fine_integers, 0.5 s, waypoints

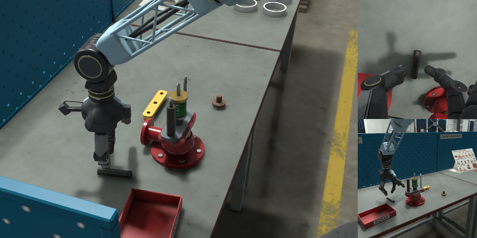R 809 411 72, 0 0 -100, 35 -94 0, 31, tips 0 -28 176, 30 124 157, 0 26 178, -30 125 157. Camera 277 1169 881, 32 -72 -61, -91 -42 1
80890,41119,7190,30911,5563,27,3066,0,-2807,17610,3034,12432,15685,0,2588,17846,-3034,12459,15708

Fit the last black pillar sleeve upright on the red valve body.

80725,41459,5998,31050,4724,24,3236,0,-2939,17605,3034,12465,15655,0,2593,17840,-3034,12458,15719
